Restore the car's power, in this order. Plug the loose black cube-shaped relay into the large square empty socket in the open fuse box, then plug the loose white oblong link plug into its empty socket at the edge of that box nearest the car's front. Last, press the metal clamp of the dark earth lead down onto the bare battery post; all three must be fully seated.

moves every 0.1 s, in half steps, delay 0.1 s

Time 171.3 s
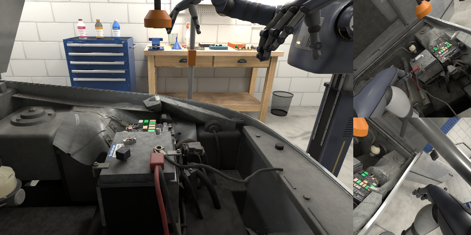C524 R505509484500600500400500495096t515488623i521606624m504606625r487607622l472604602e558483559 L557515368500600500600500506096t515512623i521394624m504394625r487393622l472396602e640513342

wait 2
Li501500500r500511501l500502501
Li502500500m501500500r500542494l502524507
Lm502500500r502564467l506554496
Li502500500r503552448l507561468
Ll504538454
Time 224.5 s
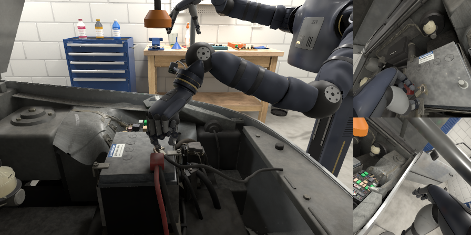C524 R505510484500600500400500494096t515488623i521606624m504606625r487607622l472604602e558482559 L492569368507599489584500555011t515471625i515435626m506456574r490460566l479461560e587544381

hold
L501500502
hold
L494506500500502500500
L489510499500504500500
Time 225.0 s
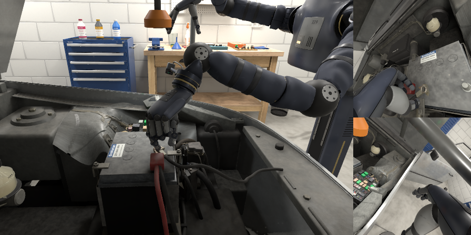C524 R505509484500600500400500494096t515488623i521606624m504606625r487607622l472604602e558482559 L492569367508599488582500557011t515471625i515435626m506456574r490460566l479461560e586543381

L492516499
L496518501
L500518500
L500514500
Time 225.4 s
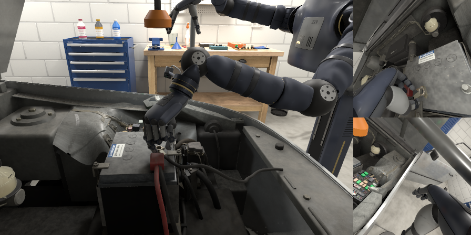C524 R505510484500600500400500494096t515488623i521606624m504606625r487607622l472604602e558482559 L490572367508599488583500555011t515471625i515435626m506456574r490460566l479461560e586543382

L500512500
L500516500
Lt501500500
Lt501495500i500501500
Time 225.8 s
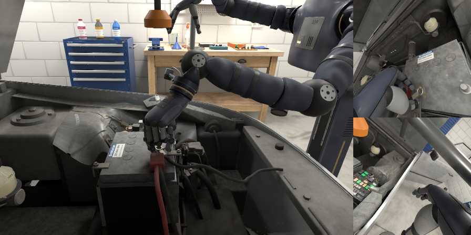C524 R506509485500600500400500494096t515488623i521606624m504606625r487607622l472604602e558482559 L490573367507599488583501555011t514471624i515435626m506456574r490460566l479461560e586544382

hold
hold
Lt502493500
hold
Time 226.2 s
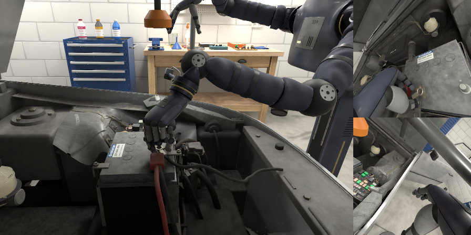C524 R506509485500600500400500494096t515488623i521606624m504606625r487607622l472604602e558482559 L490573368507599488583501555009t513470625i515435626m506456574r490460566l479461560e586544382

Lt502492499
Lt502490499
hold
Lt502491499
Li500503499
Lt502489496i501509497m500500499r500500499l500500499
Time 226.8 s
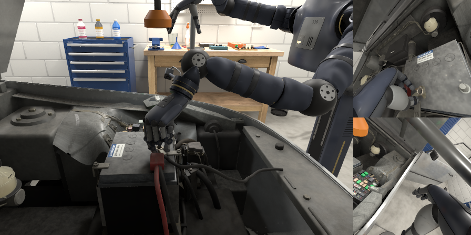C524 R506509485500600500400500494096t515488623i521606624m504606625r487607622l472604602e558482559 L491573368507599488583501555005t513465626i515435626m506456574r490460566l479461560e586544382

Lt503489496i501509498m500500498r500500498l500500498
Lt503489496i501508498
Lm500500498l500499498
L500512497r500500499
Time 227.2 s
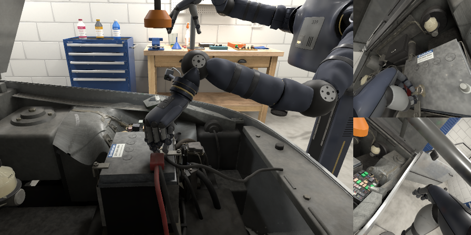C524 R506509484500600500400500494096t515488623i521606624m504606625r487607622l472604602e558482559 L491573367507599488583501555000t514462624i516441624m506456572r490460564l478461558e586544382

hold
Lm500500499
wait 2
L496510501
L494508502
L490506503
L485506504
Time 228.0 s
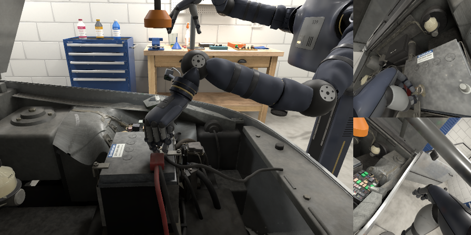C524 R506509484500600500400500494096t515488623i521606624m504606625r487607622l472604602e558482559 L490573367507599488583501556000t514462624i516441624m506456571r490460563l478460557e586544383

L483506504
L485506504
L488506502t499490498i500502500
L493504501t499493498
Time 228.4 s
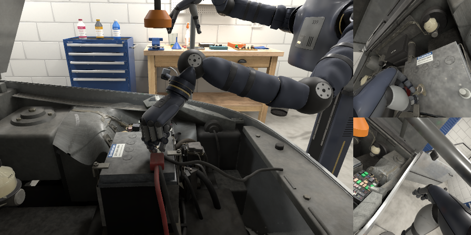C524 R506509484500600500400500494096t515488623i521606624m504606625r487607622l472604602e558482559 L488573368508599488583500556000t516462624i516442624m506456571r490460563l478460557e584543384

Lt500497499i500501500
Lt500501500i500499500
L496506501t500503500i500497500
Lt500503500i500495500
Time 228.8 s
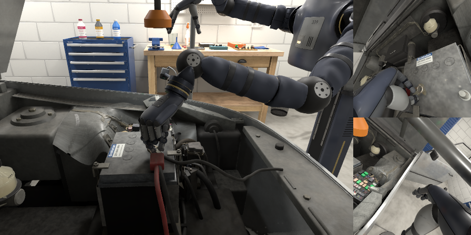C524 R506509484500600500400500495096t515488623i521606624m504606625r487607622l472604602e558482559 L488573368508599488583501556000t516463625i516443624m506456570r490460563l478460557e583542384

Lt499504499i499493500
Lt499508499i499489501m500500502r500500501l500500501
Li498487503r500500502
Lt500504500i499486503m500500502l500500502
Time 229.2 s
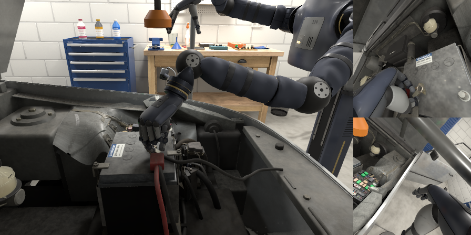C524 R505509484500600500400500495096t515488623i521606624m504606625r487607622l472604602e558482559 L487573369507599488583501555005t516468624i516441623m506456571r490460563l478460557e583542384

L499506498i499488502m500500502r500500502
L499510498i499489502
L499508498i500499500l501501501
L502506499i500503500
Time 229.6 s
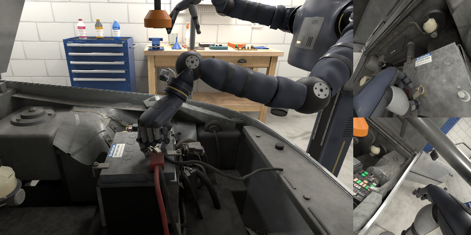C524 R505509484500600500400500494096t515488623i521606624m504606625r487607622l472604602e558482559 L487574368507599488583501555016t515473624i515427626m506456574r490460566l478460559e583542385

Lt500495500i500507499
L502506499502500499500t500496500i500506500
Li500506500
Lt500496500i500505500
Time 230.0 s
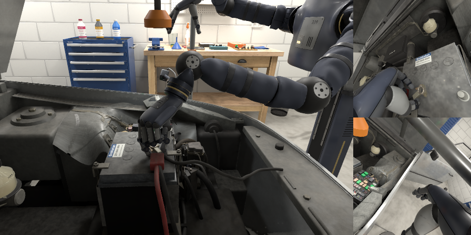C524 R506509484500600500400500494096t515488623i521606624m504606625r487607622l472604602e558482559 L487574369507599488583500555012t515471624i515432625m506456574r490460566l479461560e583542385

Li500506500
Lt500501500i501506500
Lt500502500i501506500
Li501507500
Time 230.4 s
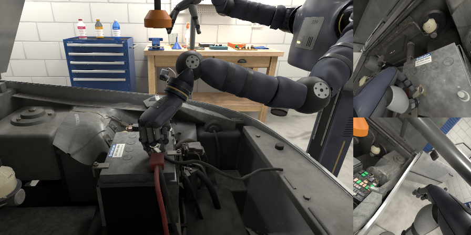C524 R505509484500600500400500494096t515488623i521606624m504606625r487607622l472604602e558482559 L487574369507599488583500555008t515469625i515436626m506456574r490460566l479461560e583542385

Li501508500
Li501509499
Li501510499
Lt501487496i503515494m500500499r500500499l500500499
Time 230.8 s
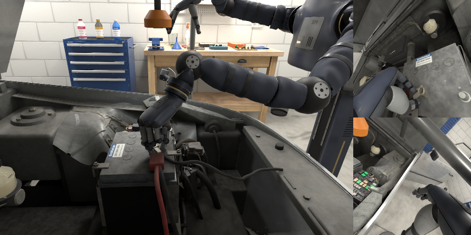C524 R505509484500600500400500494096t515488623i521606624m504606625r487607622l472604602e558482559 L487574368507599488583501555008t515472625i515441627m506456574r490460566l479461560e583542384

Lt503474491i505525488m500500497r500500497l500500497
Lt504465485i507531481
Li506530483m500500497r500500497l501500497
L500506500m500500497r500500497l501499497
